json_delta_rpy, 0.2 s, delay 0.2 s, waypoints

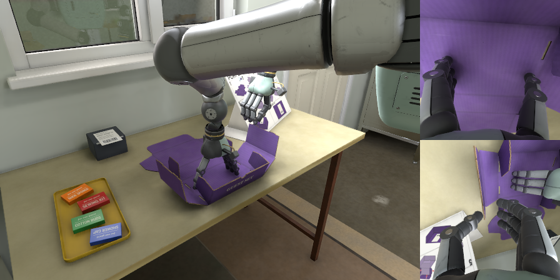R 518 -153 162, 8 21 -97, 17 96 22, 26, tips 0 -23 144, 23 21 146, 0 21 146, -23 21 147. L 530 50 17, 0 -1 -100, 20 98 0, 126, tips 0 76 145, 23 -74 147, 0 -74 147, -23 -74 147. Base. Camera 35 621 544, 59 -66 -46, -75 -66 -2

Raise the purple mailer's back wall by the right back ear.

{"right": {"position": {"x": 39.8, "y": 17.1, "z": -11.5}, "rotation": {"roll": -1.4, "pitch": 2.7, "yaw": 0.0}, "grip": 0.24, "thumb": {"thumb_x": 0.0, "thumb_y": -2.5, "thumb_z": 0.8}, "index": {"index_x": 0.0, "index_y": 1.9, "index_z": 0.4}, "middle": {"middle_x": 0.0, "middle_y": 1.9, "middle_z": 0.4}, "ring": {"ring_x": 0.0, "ring_y": 2.3, "ring_z": 0.0}}, "left": {"position": {"x": -1.5, "y": 0.5, "z": -10.7}, "rotation": {"roll": 0.8, "pitch": -0.1, "yaw": -0.2}, "grip": 0.93, "thumb": {"thumb_x": 0.0, "thumb_y": -6.8, "thumb_z": 2.5}, "index": {"index_x": 0.0, "index_y": 3.9, "index_z": 1.4}, "middle": {"middle_x": 0.0, "middle_y": 2.0, "middle_z": 0.0}, "ring": {"ring_x": 0.0, "ring_y": 1.8, "ring_z": 0.7}}}
